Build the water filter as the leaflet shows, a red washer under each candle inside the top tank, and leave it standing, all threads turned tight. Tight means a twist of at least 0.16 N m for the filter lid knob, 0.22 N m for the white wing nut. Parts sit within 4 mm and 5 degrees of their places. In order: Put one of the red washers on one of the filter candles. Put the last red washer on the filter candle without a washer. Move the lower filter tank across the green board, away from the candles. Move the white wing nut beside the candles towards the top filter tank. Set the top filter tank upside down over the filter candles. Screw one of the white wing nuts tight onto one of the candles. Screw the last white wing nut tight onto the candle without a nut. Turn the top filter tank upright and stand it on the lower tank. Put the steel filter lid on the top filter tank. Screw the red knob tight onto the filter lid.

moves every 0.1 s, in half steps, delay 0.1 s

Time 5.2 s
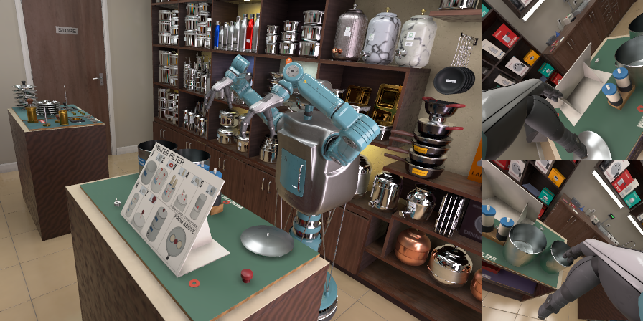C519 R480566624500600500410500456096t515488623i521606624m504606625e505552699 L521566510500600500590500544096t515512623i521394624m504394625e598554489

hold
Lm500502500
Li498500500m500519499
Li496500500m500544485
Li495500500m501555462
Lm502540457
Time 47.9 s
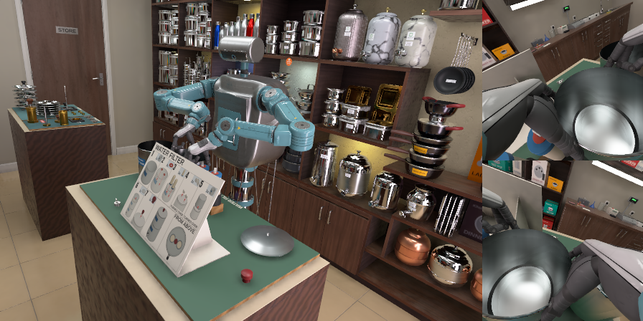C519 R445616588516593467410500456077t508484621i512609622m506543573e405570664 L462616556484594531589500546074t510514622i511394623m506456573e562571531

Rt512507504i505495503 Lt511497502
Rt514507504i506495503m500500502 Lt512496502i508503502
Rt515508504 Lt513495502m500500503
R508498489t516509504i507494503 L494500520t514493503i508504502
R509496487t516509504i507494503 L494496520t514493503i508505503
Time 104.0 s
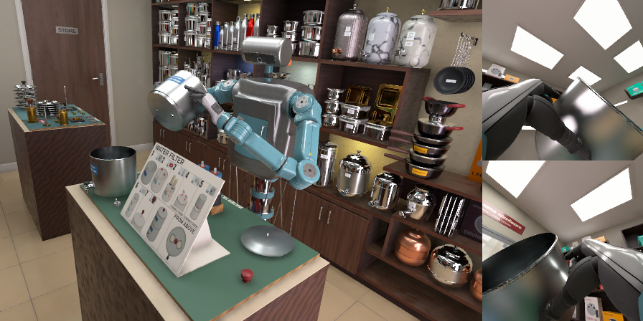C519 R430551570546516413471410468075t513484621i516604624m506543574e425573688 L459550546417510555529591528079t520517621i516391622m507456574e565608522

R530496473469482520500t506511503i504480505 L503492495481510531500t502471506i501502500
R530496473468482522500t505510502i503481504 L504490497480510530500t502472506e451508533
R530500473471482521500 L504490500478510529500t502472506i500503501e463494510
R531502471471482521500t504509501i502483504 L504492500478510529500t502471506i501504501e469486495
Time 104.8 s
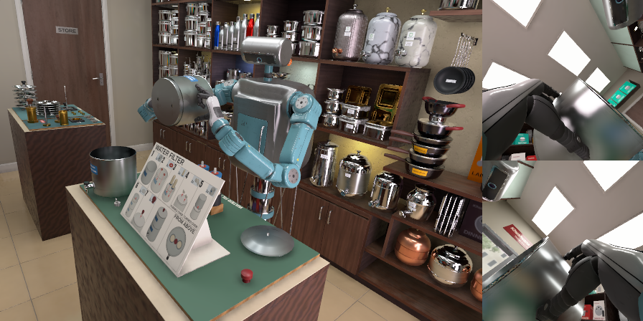C519 R436549564563499422504400505074t518484621i517603625m506543574e423579665 L465550539424503565498600493077t518515622i515390622m507456574e551611531

R535508473475484525500 L509498500473512526500i501506502
R536510471475484525500i501486503 L510500498473512524500t498470506i501506502
R537510472477486526500t500510502 L512502499472512523500t497469506i501506502
R537510472476486528500i500487503 L512504499472512523500t496469506
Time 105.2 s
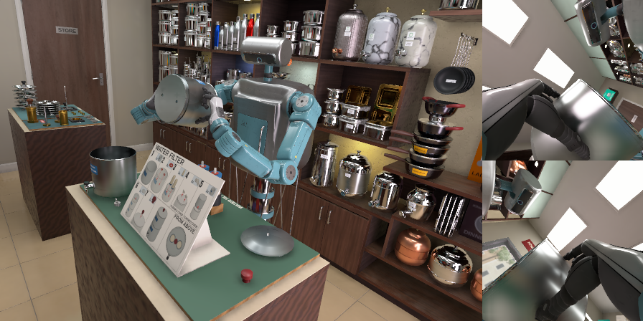C519 R440550561571496430519405524074t518484621i517603625m506543574e424579651 L469551536428505570482595474076t519515622i515390622m507456574e547606526

R539512473476486528500i500488503 L512504499472512523500i501507502
R539514473478488529500t499510502 L512504499472512523500t495470505
R541514474478488529500i500489502 L512506502470512523500t494470505
R540514476480490530500t498510502 L514508503470512523500i500508502
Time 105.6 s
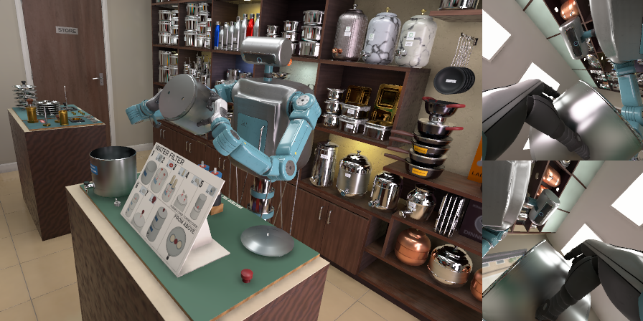C519 R445552558577500436534416542074t518485621i517603625m506543574e426575639 L473553533432511573467584457076t519514622i516390622m507456574e545600521

R540516476479490532500i499489502 L514512503470512523500t493469504
R540516476479492532500t498510503i499490502 L514514503470512523500i500508502
R542518477479492532500t497510503i499491502 L514514503468510522500t492469504i500509502
R542520477480494533500t497511503i499492502 L514516503468510522500
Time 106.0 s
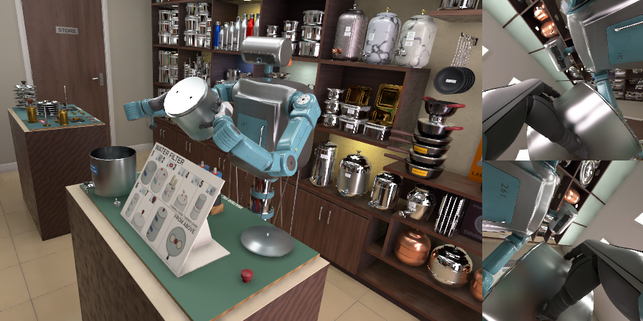C519 R450556555581508441548433556074t518485621i516604624m506543574e428571630 L479556530435519574454568442076t518514622i516390622m507456574e544594517

R543522480480494533500t497512503i499493501 L516516504468512522500t492469504e505474482
R543522480480496533500t497511502 L515520506470512523500i499510503e514474478
R543524480482498534500t496510502i498494501 L515524506470510523500t491468505i499510503e518478478
R542528481482498534500i498494501 L514528508470510523500i499510503e519482481
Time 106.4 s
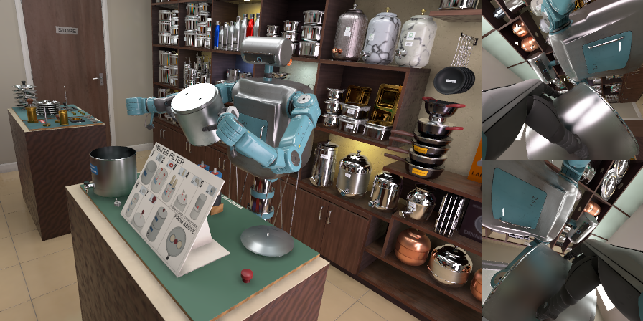C519 R456561554580518443558454567073t518486622i517605624m506543574e429566626 L484561528436527572443546432076t517514622i516390622m507456574e548589512

R542532484480498533500t495508501i497494501 L511532508468510522500e520484484
R540536485480498533500t495507501i497494501 L510536507468510522500t491469504i499511503e524486485
R537542486482500534500t494507501i497494501 L507544508470510523500e524490488
R534544487484500530500i497494501 L506550510471510521500i499512503e525494491
